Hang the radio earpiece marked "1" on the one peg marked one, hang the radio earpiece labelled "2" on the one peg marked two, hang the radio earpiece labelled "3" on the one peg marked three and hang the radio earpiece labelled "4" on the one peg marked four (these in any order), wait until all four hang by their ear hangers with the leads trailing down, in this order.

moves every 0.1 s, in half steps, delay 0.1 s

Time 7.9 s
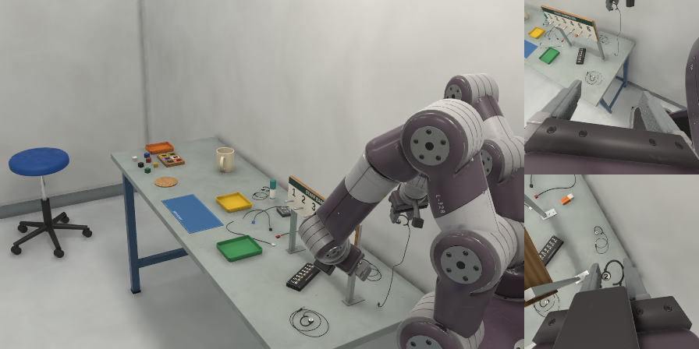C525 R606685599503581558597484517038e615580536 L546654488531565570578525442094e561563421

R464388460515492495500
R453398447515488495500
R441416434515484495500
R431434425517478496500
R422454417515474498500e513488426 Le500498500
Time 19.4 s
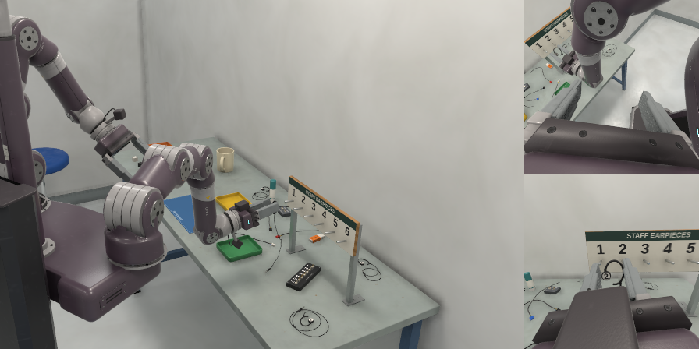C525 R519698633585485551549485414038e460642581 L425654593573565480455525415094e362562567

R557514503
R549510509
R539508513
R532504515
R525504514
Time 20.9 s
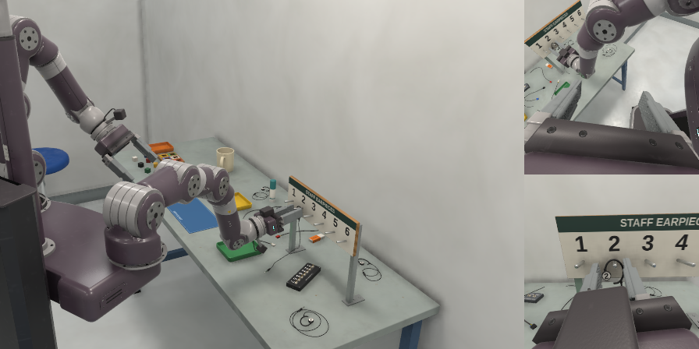C525 R536705638585485550548484414051e470656577 L425654592573565480455525415094e362562567

hold
R490496493
R478492486
R463488478
R452486470
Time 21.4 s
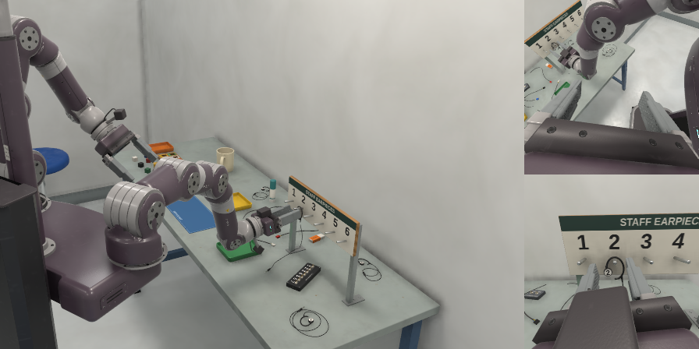C525 R532704635585486550548484414046e468652578 L425654592573565480455525415094e361562567

R450486469501500499500
R457488473
R475492483
R490496493
hold
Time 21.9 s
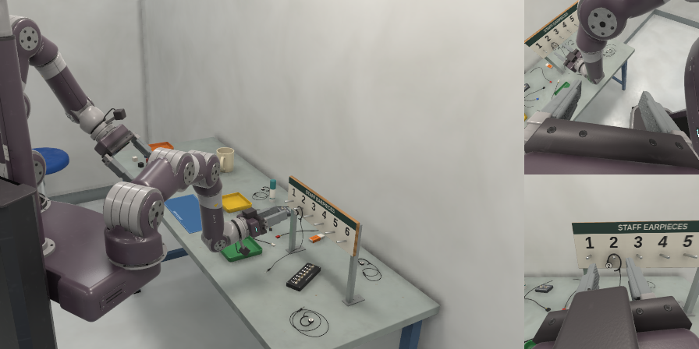C525 R523702630585486551549484414046e464647579 L425654592573565480455525415094e362562567

R500498497
hold
hold
hold
hold
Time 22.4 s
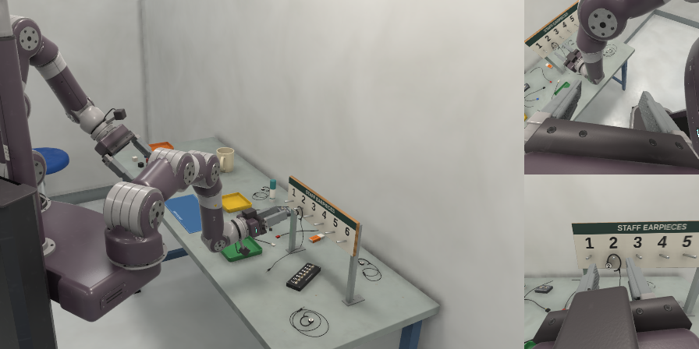C525 R523702630585485550548484414046e464647579 L425654592573565480455525415094e361562567

hold
hold
hold
hold
hold
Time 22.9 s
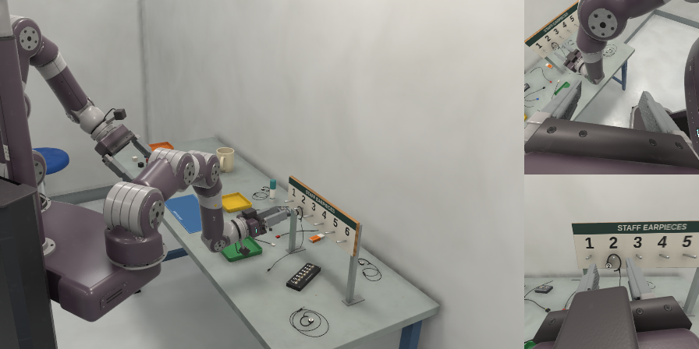C525 R523702630585485550548484414046e464647579 L425654592573565480455525415094e362562567

hold
hold
hold
hold
hold
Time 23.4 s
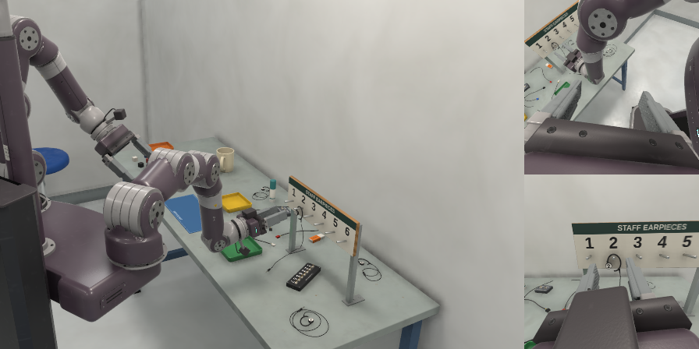C525 R523702630585485550548484414046e464647579 L425654592573565480455525415094e362562567

hold
hold
hold
hold
hold
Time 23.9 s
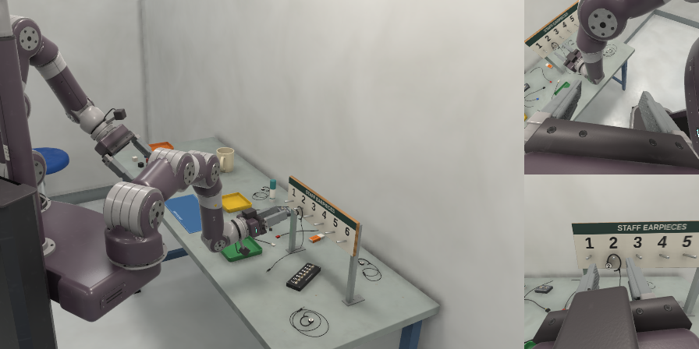C525 R523702630585485550548484414046e464647579 L425654592573565480455525415094e362562567

hold
hold
hold
hold
hold
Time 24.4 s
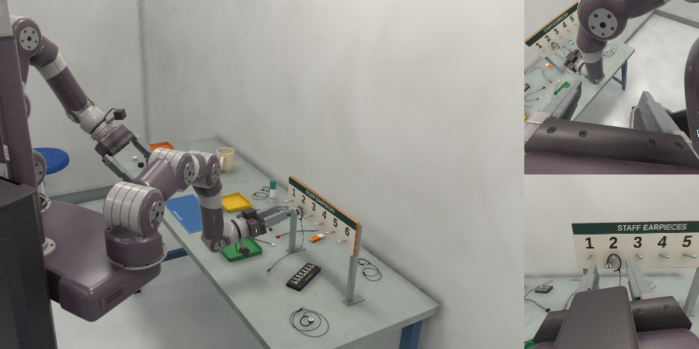C525 R523702630585485550548484414046e464647579 L425654592573565480455525415094e362562567

hold
R502498491496494502500
R506500484490488502500
R510502474483482504500
R514502464476474506500
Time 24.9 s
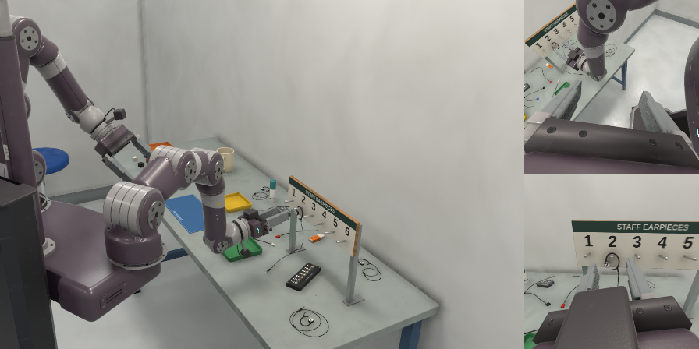C525 R524703627581490558555479419046e469643577 L425654593573565480455525415094e362562567

R517504454472468510500
R518506447471464514503
R519508442470464519500
R519510437472464523500
R520510429475466525500
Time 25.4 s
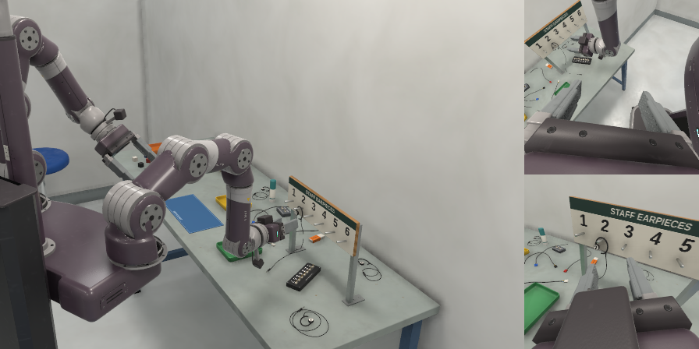C525 R529705612558519579580470448049e489626560 L425654592573565480455525415094e362562567

R524514422475468528500
R528520412472474534500
R530530403471482538500
R533540398469494537500
R534552399467504537500
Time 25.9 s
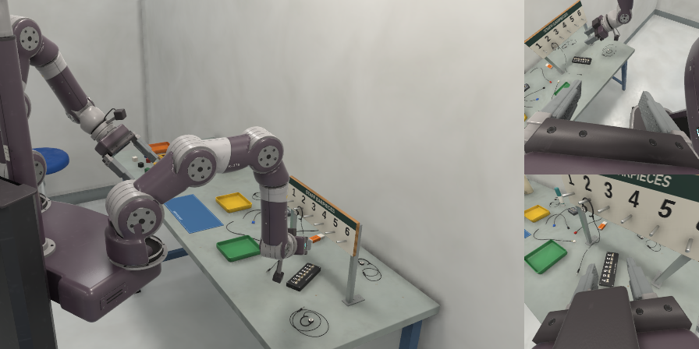C525 R536711591533550580594486470049e502616540 L425654592573565480455525415094e362563567

R529564411464512532500
R524574422459514528500
R516582440456514525500
R510586453456512522500
R502578467458508516500
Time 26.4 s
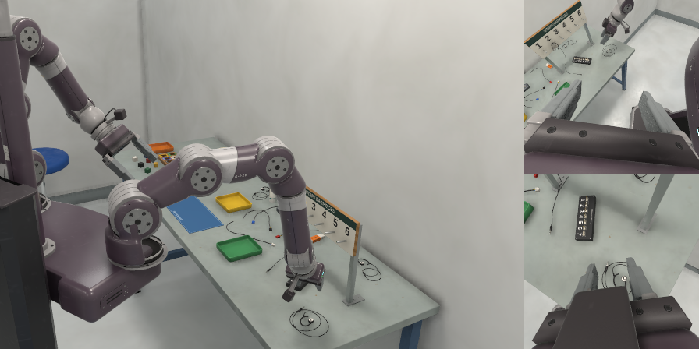C525 R543731570522582553593500462049e508618531 L425654592573565480455525415094e362563567

R499564480464504513500
R498546490472502510500
R498528493482502505500
R498512496490500502500
hold
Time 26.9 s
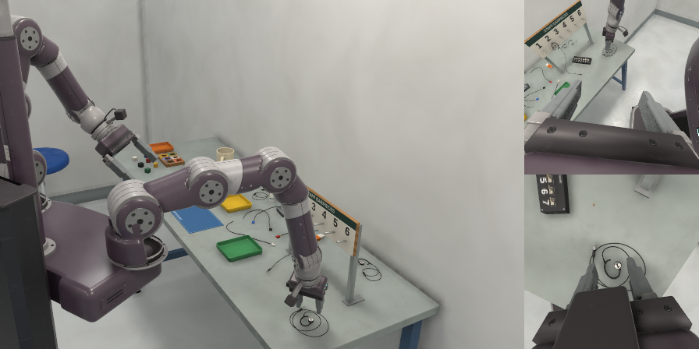C525 R544745565514594531591500460049e510627537 L425654592573565480455525415094e362562567

hold
hold
hold
hold
R496496502
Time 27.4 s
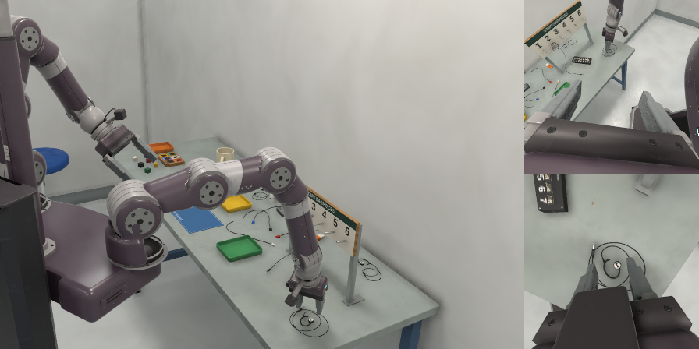C525 R544745565514594530592499460049e510628538 L425654592573565480455525415094e362562567

hold
hold
hold
R497514500
R496530502
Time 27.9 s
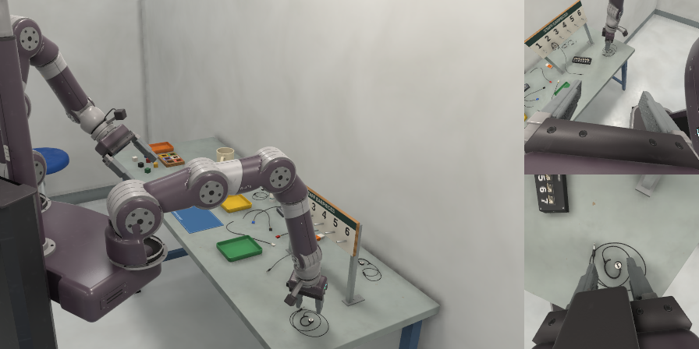C525 R544746566514594530592499460049e510629538 L425654592573565480455525415094e362562567

R497536500
R497532500
R497524500
R499514499
R500506500
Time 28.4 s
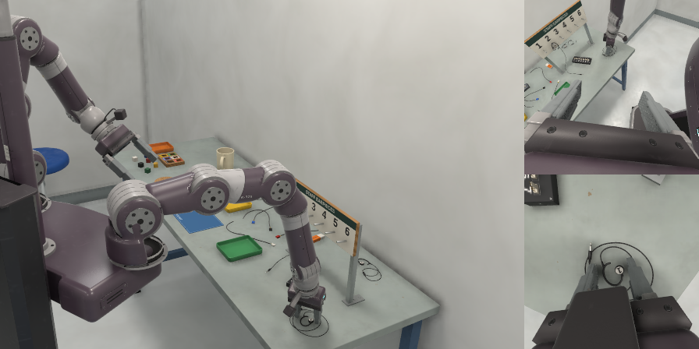C525 R543754566514594530592499460049e510636539 L425654592573565480455525415094e362562567

hold
R497504500
hold
hold
R497504500500500500483
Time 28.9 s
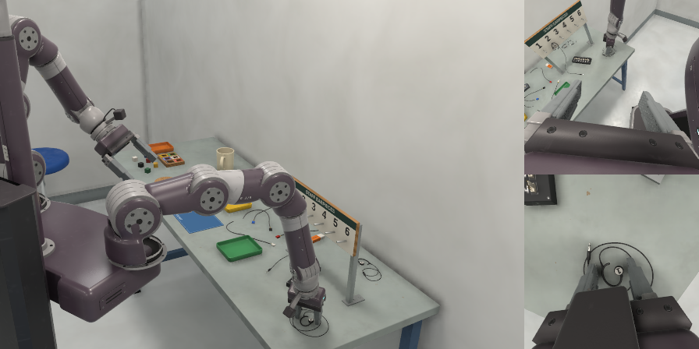C525 R544755566515594530592499460049e510637539 L425654592573565480455525415094e362562567

hold
hold
hold
R497504500501500501494
hold
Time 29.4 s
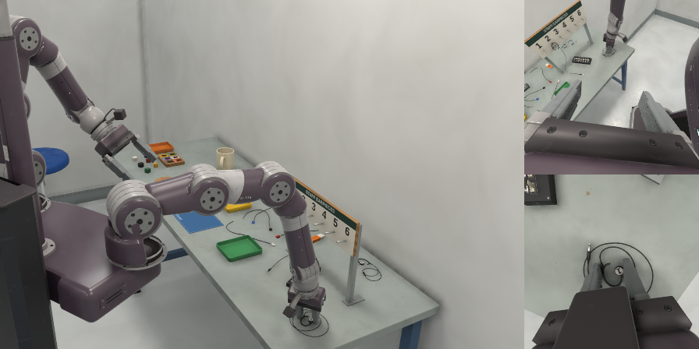C525 R544755566515594530592499460036e510637539 L425654592573565480455525415094e362563567

hold
R497496500501498499500
R497484500
R499458501505496497500
R499430501508492494500
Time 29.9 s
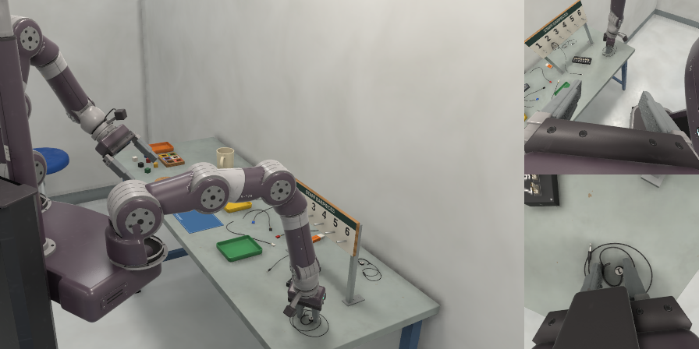C525 R544753566515594531592498461036e510636538 L426654592573565480455525415094e362563567

R499408501511490491500
R499392501512490487500
R500382503512488481500
R502376504511486475500
R503374503508488470500
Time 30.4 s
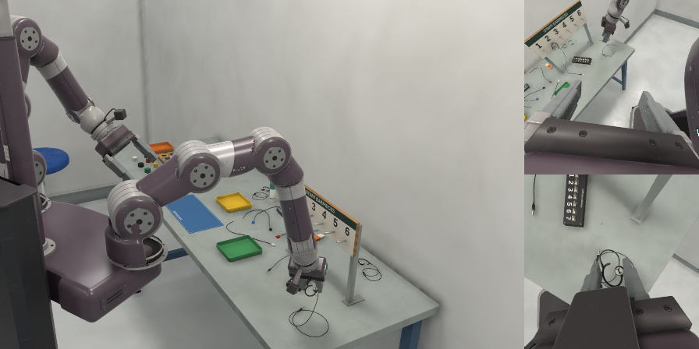C525 R545722567526586543595486471036e503609533 L425654592573565480454525415094e362563567

R504372501505488467500e451406483 Le500502500
R506372500498488463500e444408485
R506374500492488461500
R506372500488488460500
R505370497484488458500
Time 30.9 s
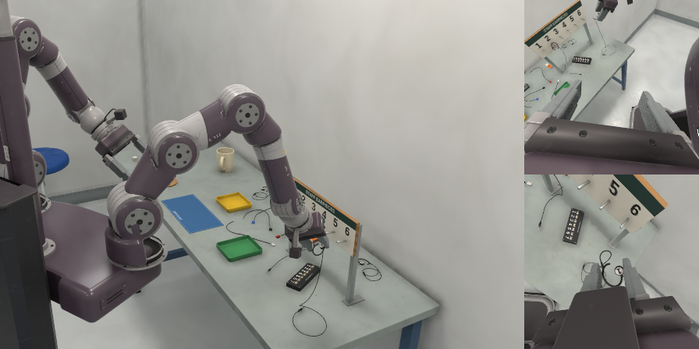C525 R546691567547576545588458480036e491589529 L425654592573565480454525415094e361563567

R505372497481490459500
R506372500482492460500
R504370498484492464500
R504370498484492467500
R503372500487490472500
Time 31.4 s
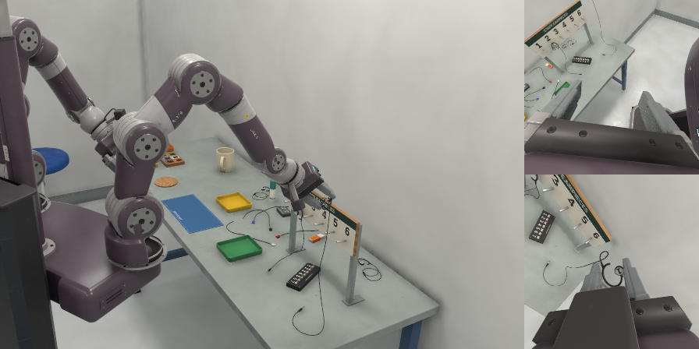C525 R547657567568562539568427497037e468572523 L425654592573565480454525415094e361563567

R502370504490490475500
R498372509492490479500
R494372513492488482500
R487376521492484482500
R480378531492482482500
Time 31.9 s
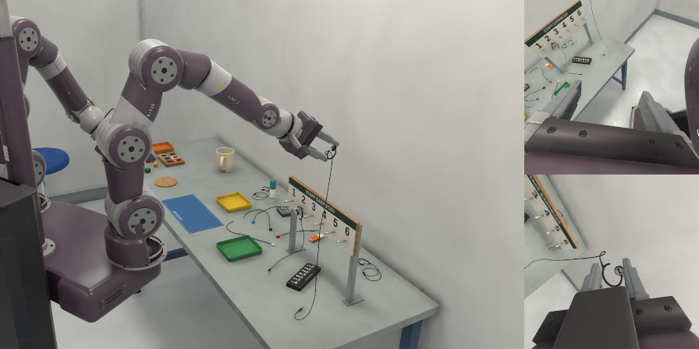C525 R546619569576550543550414512037e447563514 L425654592573565480455525415094e361563567

R470388546492480482500
R461398559492476485500
R449412572489472488500
R437428586487468491500
R430450596487466491500
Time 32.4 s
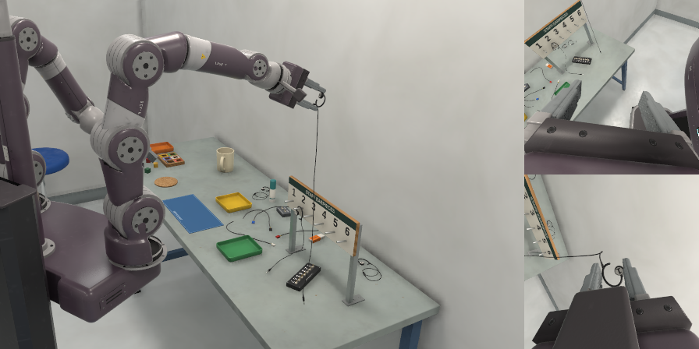C525 R535593585571545554533411531037e441561511 L425654592573565480455525415094e361563567

R425470602485466489500
R424488603484470488500
R424504603482472487500
R425526602482474487500
R429544595479476487500
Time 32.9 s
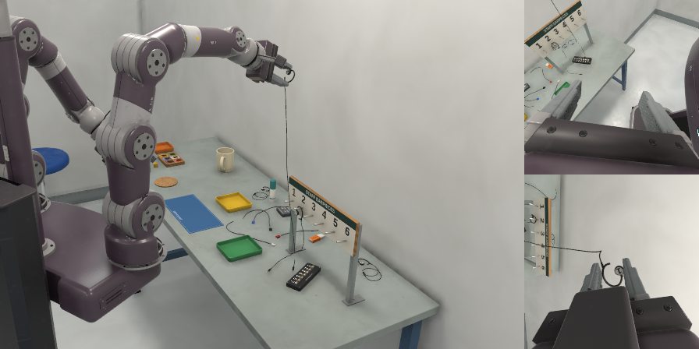C525 R518590609562547563514415550037e443561516 L425654592573565480455526415094e361563567

R437564586478480486500
R447582574475484486500
R459598560474486484500
R470610548471490485500
R481618534469492483500
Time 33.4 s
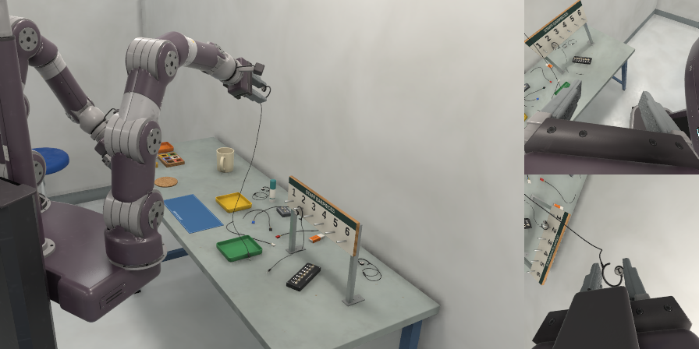C525 R505610630560554560495429570037e445566531 L425654592573565480455525415094e361563567

R490622520468494482500
R496620510468494482500
R502624504469494480500
R506622500471494479500e508550563
R507622498472492480500e509556565
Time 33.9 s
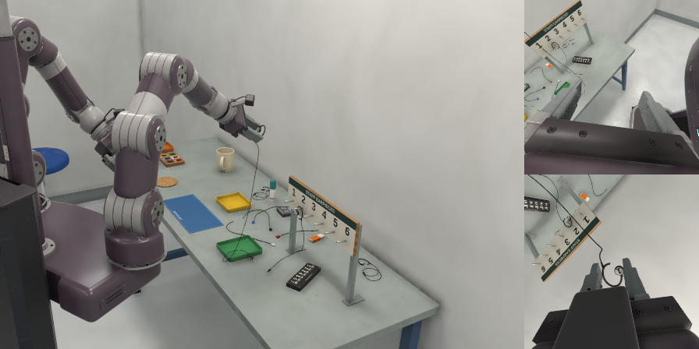C525 R504644636567559546480455587037e448577548 L425654593573565480455525415094e361563567

R507618498475490480500e509560559
R508618497478490480500
R507610498483488483500
R506602500486486485500
R504582498489488488500
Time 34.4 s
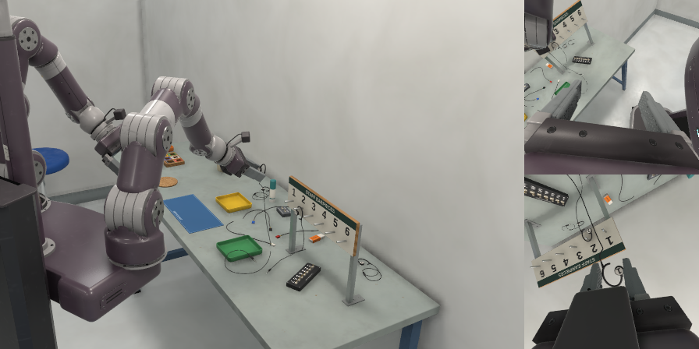C525 R506678637573555540464481591037e451598566 L425654593573565480455525415094e361563567

R503562497492492491500
R503540497497494495500
R501522499500496497500
R500508497
hold
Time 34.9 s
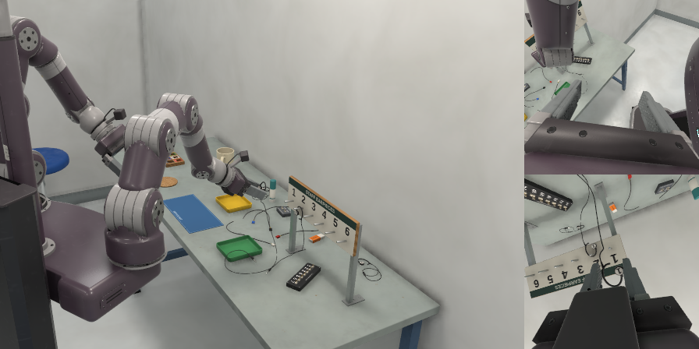C525 R507689637574552542459486590037e452606570 L425654593573565480455525415094e361563567

hold
hold
hold
R503498497
hold
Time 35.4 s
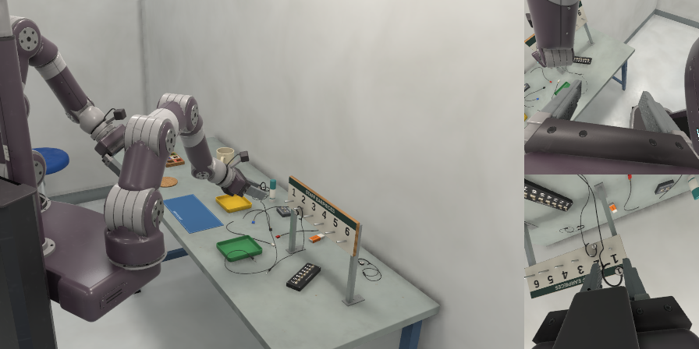C525 R507689637574552542459486590037e452606570 L425654593573565480455525415094e361563567

hold
hold
hold
hold
hold
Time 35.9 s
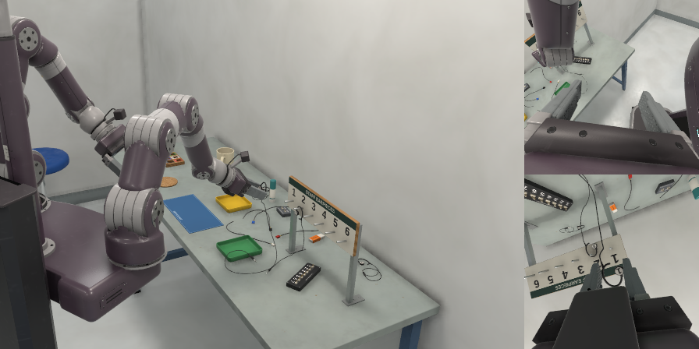C525 R507689637574552542459486590037e452606570 L425654592573565480455525415094e361563567

hold
R510512504
R523526510
R535538518500502500500
R542548522501502499500
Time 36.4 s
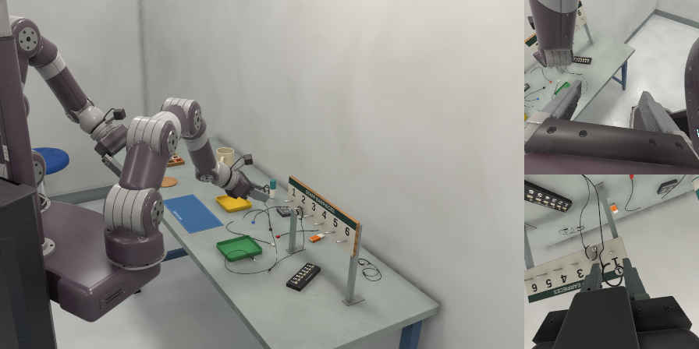C525 R512694639574553541460486591037e455612572 L425654592573565480455525415094e361563567

R544550523
R544548523501500499500
R544534523
R544524523
R539512522
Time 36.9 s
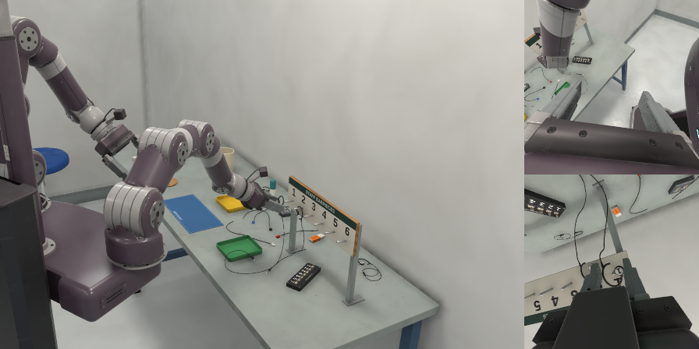C525 R524705646575552540461487591037e462627577 L425654592573565480455525415094e361563566

R532506518
R522508512
R514512505
R507510501
R501508499
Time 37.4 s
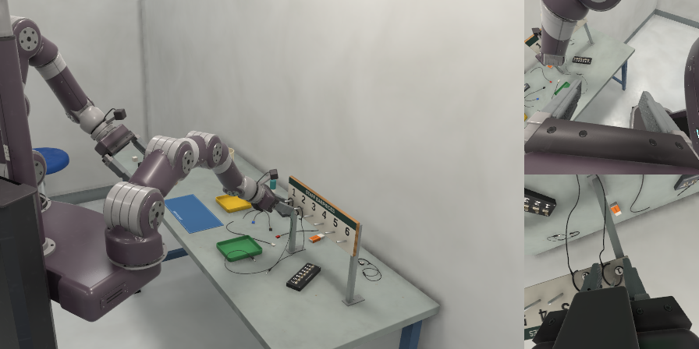C525 R530708649575552540461486591037e465633578 L425654592573565480455525415094e361563566

hold
R499500499
hold
hold
R499500499500500500514
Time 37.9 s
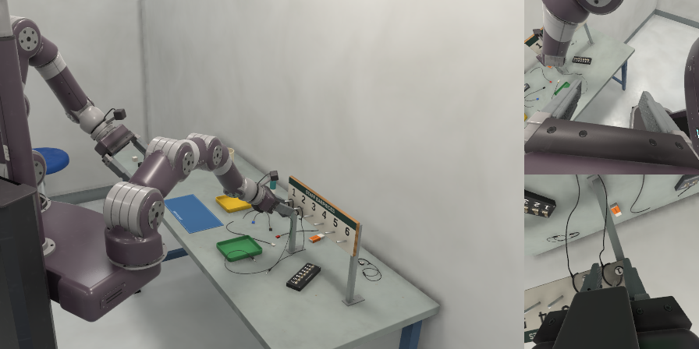C525 R530709650575552541461486591037e465634578 L425654592573565480455525415094e361563567

R499500499500500500508
hold
hold
R493494493
R481492485
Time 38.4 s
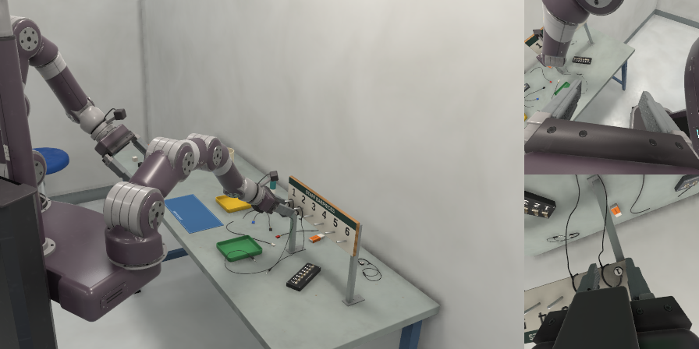C525 R530709650575552541461486591045e465635578 L425654593573565480455525415094e361563567

R466492478
R453490471
R450488469
R457488473
R471492479
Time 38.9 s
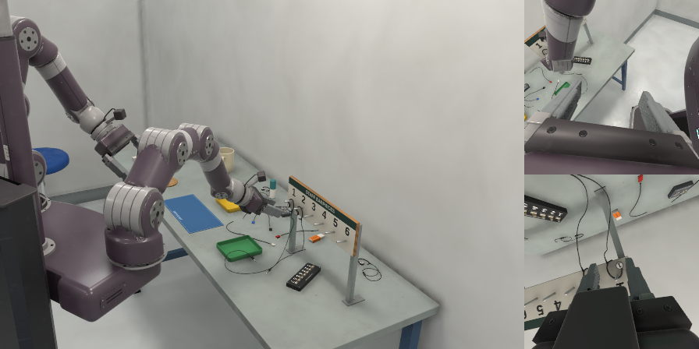C525 R520707644575551541460486591045e460627576 L425654592573565480455525415094e361563567

hold
hold
hold
hold
R501494490503506503500
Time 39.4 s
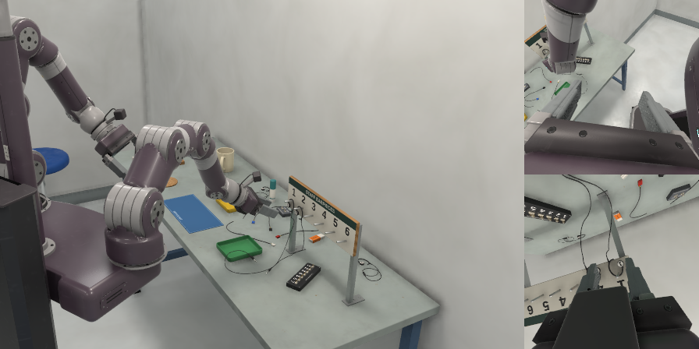C525 R517707642575552541460486591045e458625576 L425654593573565480455525415094e361563567

R502490480507514507503
R505486470513522509500
R511480461519530512503
R512476454524538516500
R511474448526542516500
